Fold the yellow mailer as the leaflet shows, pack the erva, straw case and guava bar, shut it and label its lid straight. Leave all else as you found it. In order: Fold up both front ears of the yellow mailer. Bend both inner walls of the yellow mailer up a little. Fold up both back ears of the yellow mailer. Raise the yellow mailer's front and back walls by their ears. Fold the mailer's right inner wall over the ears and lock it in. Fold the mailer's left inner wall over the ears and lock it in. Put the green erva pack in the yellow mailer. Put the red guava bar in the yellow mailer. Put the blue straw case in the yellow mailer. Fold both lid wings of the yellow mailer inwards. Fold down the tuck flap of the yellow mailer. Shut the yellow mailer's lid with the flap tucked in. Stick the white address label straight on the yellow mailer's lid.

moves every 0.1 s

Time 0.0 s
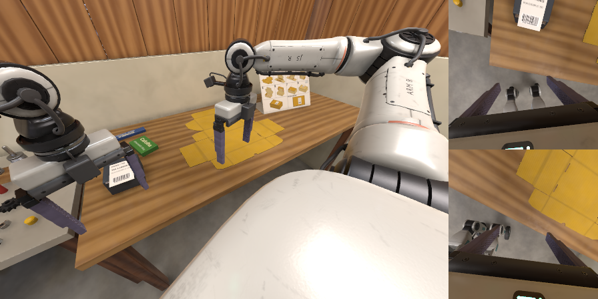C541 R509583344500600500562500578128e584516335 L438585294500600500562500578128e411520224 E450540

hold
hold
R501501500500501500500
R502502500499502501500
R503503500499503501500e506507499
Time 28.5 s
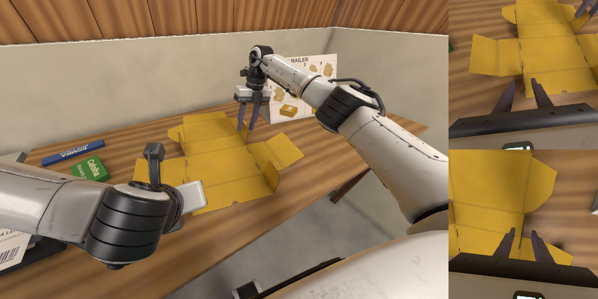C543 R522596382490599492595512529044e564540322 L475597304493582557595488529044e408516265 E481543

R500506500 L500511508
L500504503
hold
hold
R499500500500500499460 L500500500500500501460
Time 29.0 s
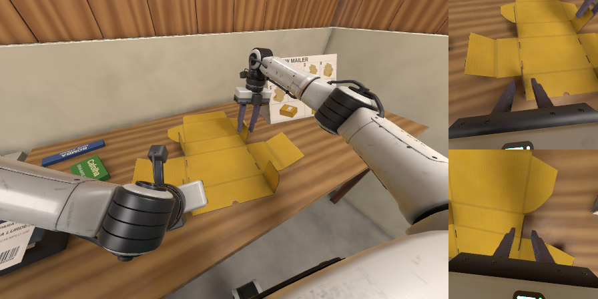C543 R522597382490599492595512529044e564541322 L475599305494582557595488529044e408518266 E481543

R499500500500500498460 L501499501499500502460
R499500500501500498460 L501499501499500503460
R499500500501500498466 L501500501499500503470
R499500500500500498500 L500500501
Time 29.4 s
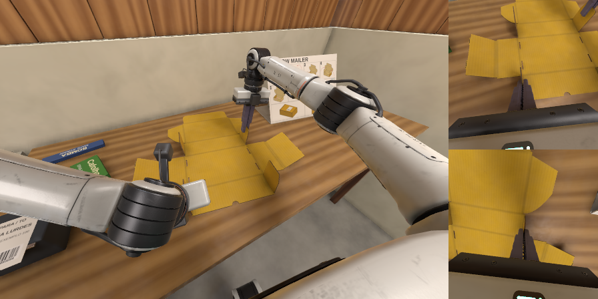C543 R522597382493599493595509529002e563540322 L475599305491583555595492529003e411517267 E481543

R499500501501500498500 L500500502499500501500
R500498499506500500500 L499499503495500500500
R502496496511500502500 L499498504490500498500
R503496493515500503500 L498497505487500497500
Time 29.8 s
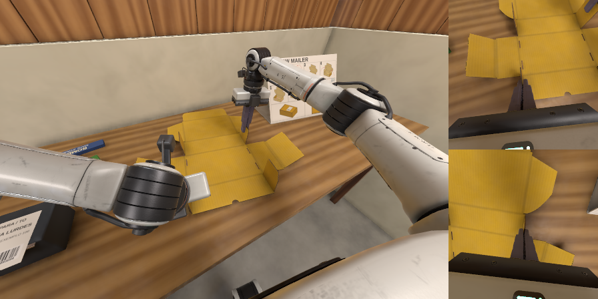C543 R521596382493600502595506529002e571542322 L475598307492587549596493529002e409517266 E481543

R502496491518501502500 L498497506484499496500
R501496490520501501500 L498497507481499495500
R501497489521502500500 L497498508480499495500
R500498488522502499500 L497499509480499495500
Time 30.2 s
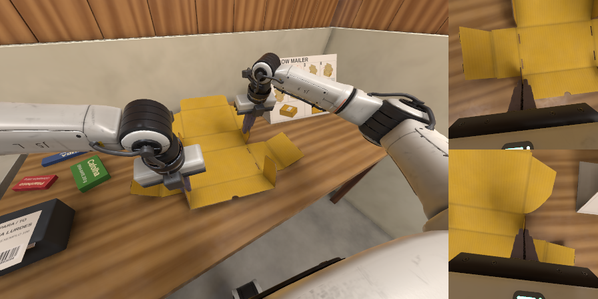C543 R522594378491596528596501528002e590545317 L474597309498596527595494530002e406519265 E481543

R500501488522503499500 L497501509480499495500
R500503488520503500500 L497503510481499495500
R501507487519504500500 L497506511482499496500
R500510485515506499500 L497509513485500497500
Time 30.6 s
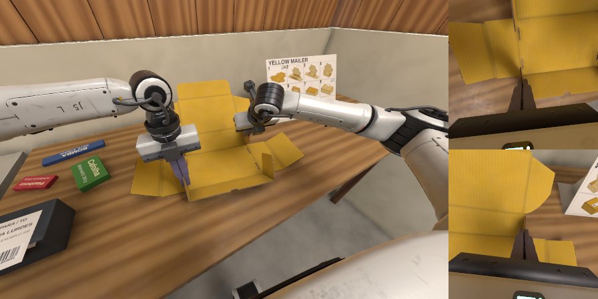C543 R522594372494577563598491520002e599548312 L473595314508599493595495532002e411525270 E481543

R500515482506509499500 L496513516491499499500
R500520479495510500500 L494517519497498501500
R501527475485509503500 L493522523503498503500
R501532476479507506500 L493526524506497505500
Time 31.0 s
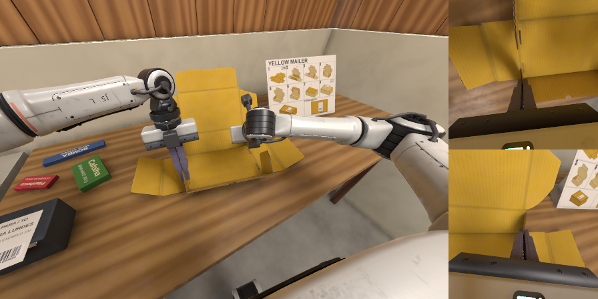C543 R523596366504573568599489505003e595551314 L471597320510598481595496532003e417529274 E481543

R501534480479504508500 L494529523507497506500
R500536483480501509500 L495531520507498505500
R500537487483500508500 L496531517506498505500
R499534492487499506500 L497529513505498504500
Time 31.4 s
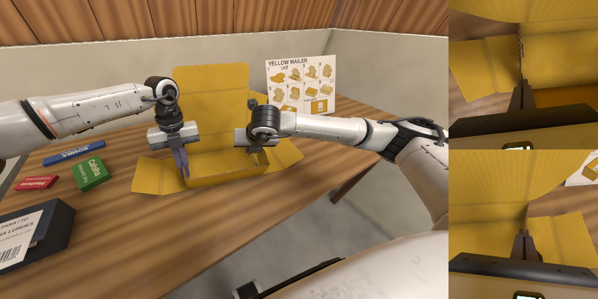C543 R524605359500584554600499502003e599553312 L469603327506599487595498533003e421532276 E481543

L498523508
R499519499 L499518504503499503500
hold
hold
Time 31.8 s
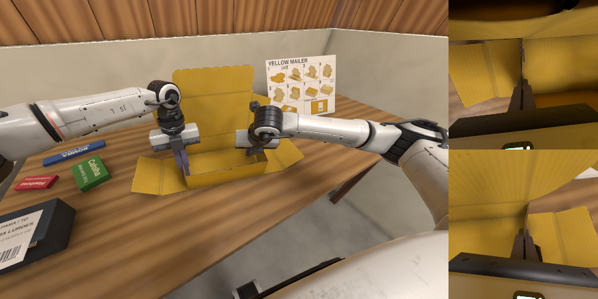C543 R524606359498586551600501502002e600554312 L468605329505599489594499533002e421532276 E481543

L500511501502500502523
L500507501
L500505501
L500500501
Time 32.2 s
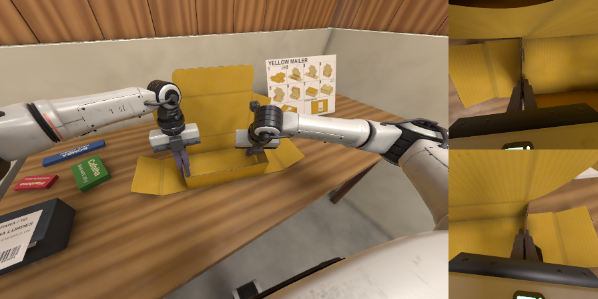C543 R524606358498586551600501502002e600553311 L468605328504599489594499533016e421532276 E481543

L500488501
L500472502500498501500
L500459501500495501500
L500453498501489502511
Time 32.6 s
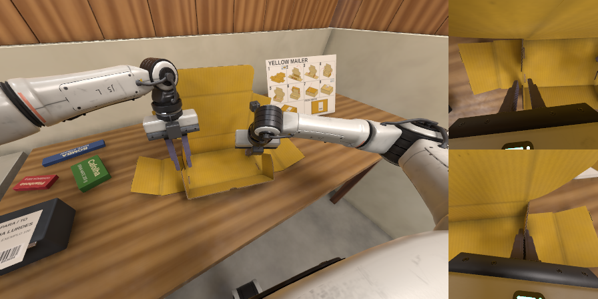C543 R524606358498586551600501502002e600553311 L468591328504600491592500539035e421526275 E481543

L501467493502475503500e494473491
L502485489503461504509
L502495488503455504500
L502496488504454503509
